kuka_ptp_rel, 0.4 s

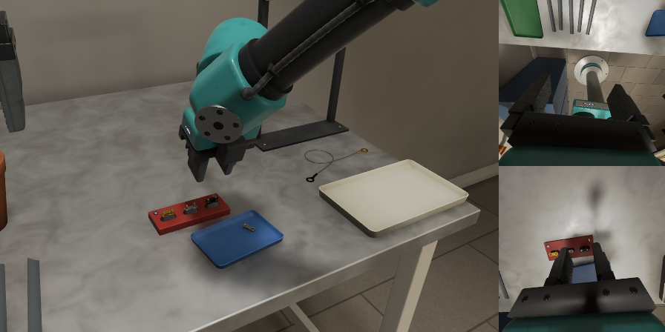R joints -19 56 89 -51 29 52, 770 -18 84, 37 5 -93, 12 -99 -1, 35. L joints -12 20 105 -22 61 24, 561 255 291, 0 0 -100, 0 -100 0, 94. Camera 226 173 423, 78 -37 -51, -40 -91 4

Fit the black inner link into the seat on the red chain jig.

R: PTP_REL {A1 -1.93, A2 -4.49, A3 2.53, A4 2.76, A5 2.06, A6 -1.39}
R: GRIP(39.9)
